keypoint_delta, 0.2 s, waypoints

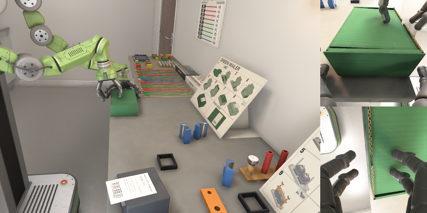R -218 434 1044, 18 98 3, 97 -18 17, 58, tips 19 -37 147, 18 37 147, -18 37 147, -18 -36 147. L -173 470 1153, 17 31 -94, -98 0 -18, 126, tips 18 91 136, 18 -90 137, -18 -86 139, -18 87 138. Base. Camera 1353, 3 41 91, 100 -7 0

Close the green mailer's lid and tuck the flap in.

R503490500489499499499501501t500496500i500502500m500506500r500495500 L500495515t500497502i500501500m500498499r500501500 B500501500
